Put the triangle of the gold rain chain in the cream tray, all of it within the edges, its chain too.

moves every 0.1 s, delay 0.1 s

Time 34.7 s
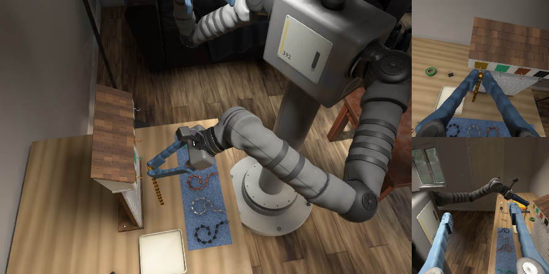C554 R501632461538507408408493461124e481711531 L461676349417554489486500599009e586677328

L500515488
L500521484500501498500
L500526480500501498500
L500531476500501498500
L500536474501502498500
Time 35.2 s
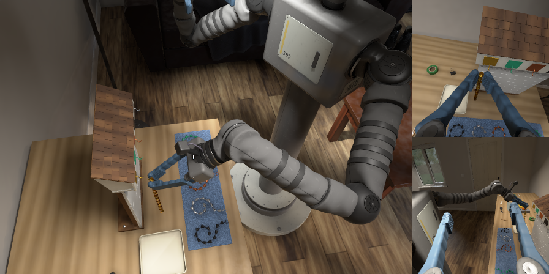C554 R501632461538507408408493461124e481711531 L461683343418556489487500599009e588679328

L500539472
L498541473500502498500
L496540475
L493539477
L491537480500500499500
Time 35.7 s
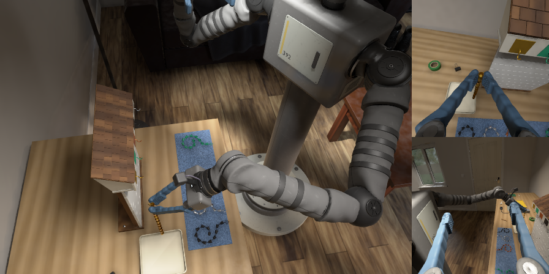C554 R501632461538507408408493461124e481711531 L461699333419558492490500599009e593686329

L489535482
L487532484
L487531484500500500500
L486529483
L487528482
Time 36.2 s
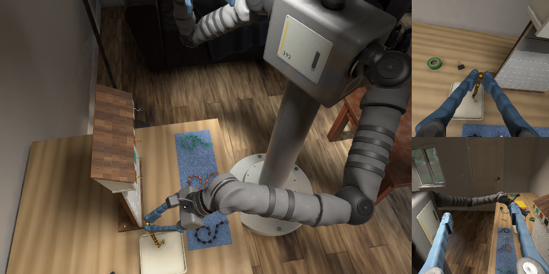C554 R501632461538507408408493461124e481711531 L456712326419559492490500600009e591691332

L490528480
L494528479
L499528477
L504528477
L508528479
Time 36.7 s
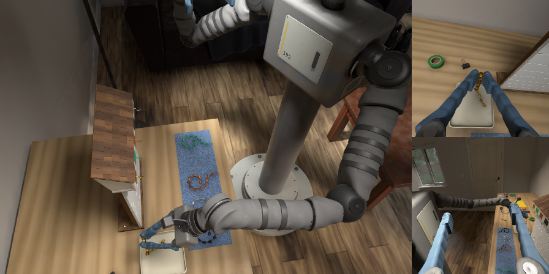C554 R501632461538507408408493461124e481711531 L453723318419559492490500600009e588694335

L513528481
L517528484
L519527487
L521528492
L521528497
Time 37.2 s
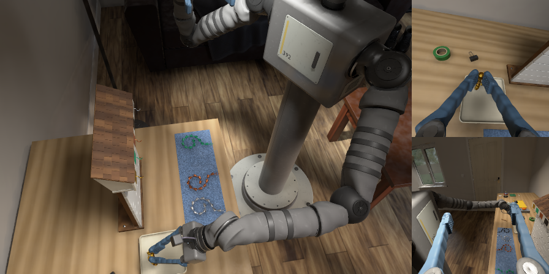C554 R501632461538507408408493461124e481711531 L459734311419559492490500600009e592697335

L521529503
L519527507
L516527512
L512525516
L507523518
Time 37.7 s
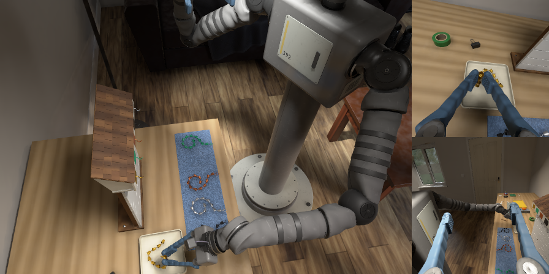C554 R501632461538507408408493461124e481711531 L466745313419558492490500600009e600703336

L503520519
L500517519
L498514517
L496510515
L495507512
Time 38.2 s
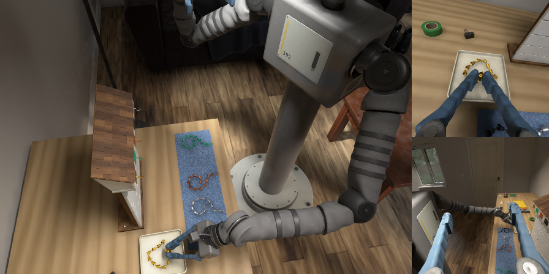C554 R501632461538507408408493461124e481711531 L467753320419559492490500599009e602708339

L495504508
L497503505
L498501503
hold
hold
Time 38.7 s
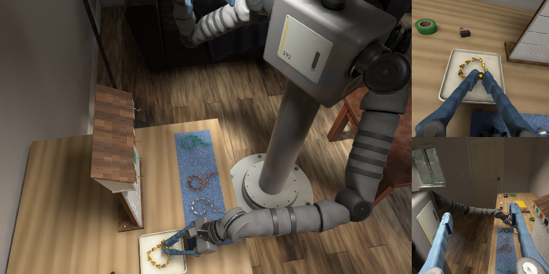C554 R501632461538507408408493461124e481711531 L466754323419559492490500599009e601710341

hold
hold
hold
hold
hold
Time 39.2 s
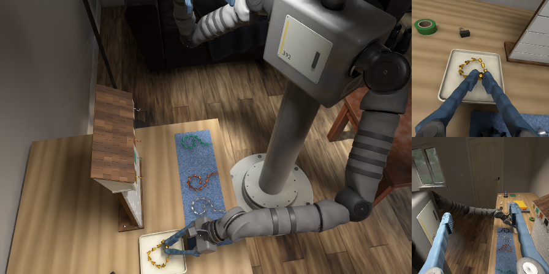C554 R501632461538507408408493461124e481711531 L465754323419559492490500600009e600710341

hold
L500500500500500500521
hold
hold
hold
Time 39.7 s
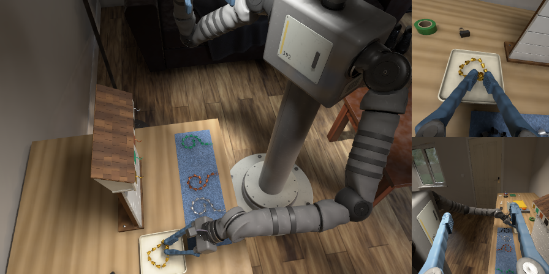C554 R501632461538507408408493461124e481711531 L465754323419559492490500600023e600710341

hold
hold
hold
L501496500
L503491500
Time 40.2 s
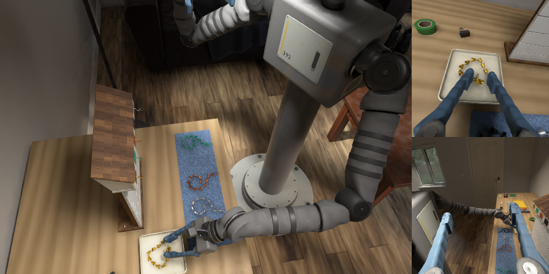C554 R501632461538507408408493461124e481711531 L465754323419559492490500600030e600710341

L507481500
L511471500500500500519
L518460501
L524453503500500500537
L529450503
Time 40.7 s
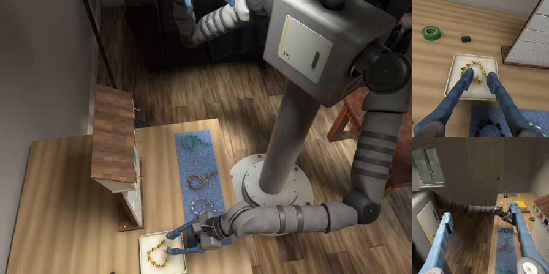C554 R501632461538507408408493461124e481711531 L469744323419558492490500599033e604707338

L530451503500501499529
L526460502
L519470502
L511483502
hold
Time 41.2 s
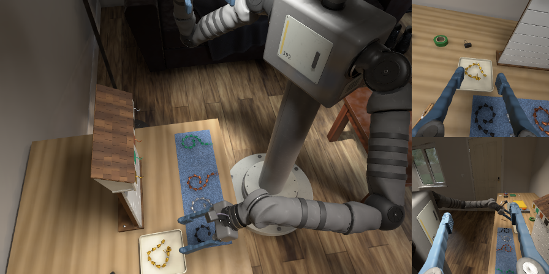C554 R501632461538507408408493461124e481711531 L480728324420559492490500600070e614700332

hold
hold
hold
hold
hold
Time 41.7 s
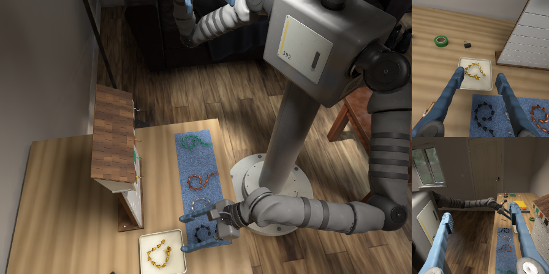C554 R501632461538507408408493461124e481711531 L480727325420559492491500600070e615699331

hold
hold
hold
hold
hold
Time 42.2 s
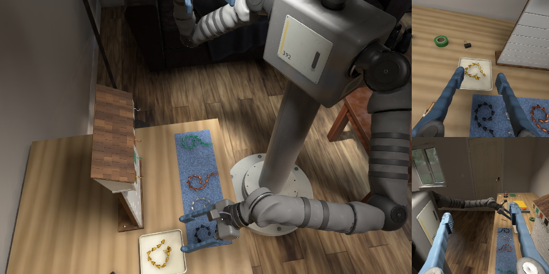C554 R501632461538507408408493461124e481711531 L480727325420559492491500600070e615699331

hold
hold
hold
hold
hold
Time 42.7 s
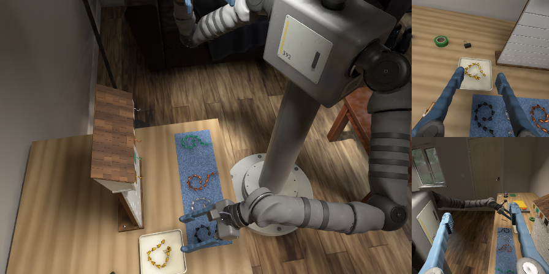C554 R501632461538507408408493461124e481711531 L480727325420559492491500600070e615699331

hold
hold
hold
hold
hold
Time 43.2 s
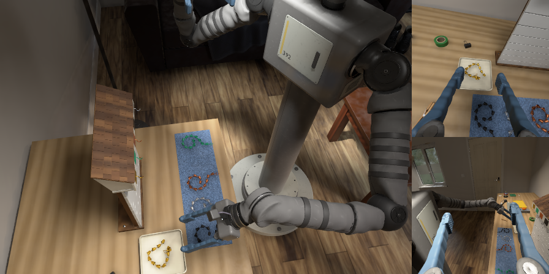C554 R501632461538507408408493461124e481711531 L480727325420559492491500600070e615699331

done
